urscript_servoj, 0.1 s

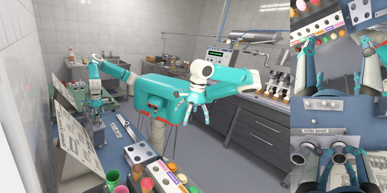R joints 114 66 -107 107 113 -71 35, 450 -246 222, 1 0 -100, 94 34 1, 30, tips 0 -20 122, 22 0 123, 0 23 123, -21 0 123. L joints 137 81 -107 102 -53 98 -47, 391 322 417, 0 0 -100, 0 -100 0, 126, tips 0 73 123, 73 0 123, 0 -73 123, -73 0 123. Torso joints 400. Base. Camera 988 439 736, -79 -48 -39, -55 83 8
servoj([1.9848, 1.1507, -1.8699, 1.8716, 1.9699, -1.2330, 0.6079]) # right
rq_move(195) # right
set_thumb([0.000, -0.020, 0.122]) # right
set_index([0.022, 0.000, 0.123]) # right
set_middle([0.000, 0.023, 0.123]) # right
set_ring([-0.021, 0.000, 0.123]) # right
servoj([2.3973, 1.4210, -1.8661, 1.7725, -0.9177, 1.7166, -0.8275]) # left
rq_move(0) # left
set_thumb([0.000, 0.073, 0.123]) # left
set_index([0.073, 0.000, 0.123]) # left
set_middle([0.000, -0.073, 0.123]) # left
set_ring([-0.073, 0.000, 0.123]) # left
set_torso([0.400])
set_base([0.000, 0.000, 0.0000])

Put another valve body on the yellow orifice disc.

servoj([1.9859, 1.1510, -1.8686, 1.8704, 1.9723, -1.2357, 0.6068]) # right
rq_move(222) # right
set_thumb([0.000, -0.019, 0.122]) # right
set_index([0.019, 0.001, 0.122]) # right
set_middle([0.001, 0.020, 0.122]) # right
set_ring([-0.018, 0.001, 0.122]) # right
servoj([2.3977, 1.4218, -1.8660, 1.7735, -0.9177, 1.7166, -0.8271]) # left
set_base([0.000, 0.000, -0.0001])
